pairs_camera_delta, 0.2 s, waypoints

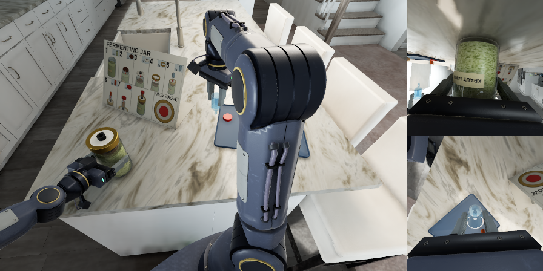R 41 -121 637, 1 67 75, -71 -52 47, 35. L -314 69 658, 30 -44 85, -95 -23 21, 94. Base. Head -34 48. Camera 618, 0 -67 -75

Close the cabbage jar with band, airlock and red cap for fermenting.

R: position x=-95 y=+15 z=-34 rotation rx=+0.1 ry=+0.6 rz=+1.5 grip=-8 | L: position x=+0 y=+0 z=+0 rotation rx=-0.3 ry=-0.5 rz=-0.3 grip=-9 | base forward=+0 left=+0 turn_left=+0.1 | head pan=+0.1 tilt=+0.0
